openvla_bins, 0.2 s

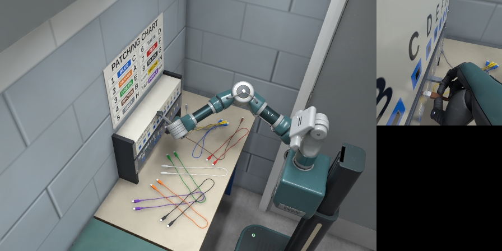R -94 19 1697, -45 40 80, 50 -63 60, 0, tips 18 36 106, 19 56 109, 7 46 63, -11 43 56, -22 42 51. Base. Camera 1345, 4 -69 -72

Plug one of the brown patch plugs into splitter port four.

128 127 128 128 128 128 1 129 131 125 129 124 125 128 128 128 128 128 128 128 128 128 128 128 128
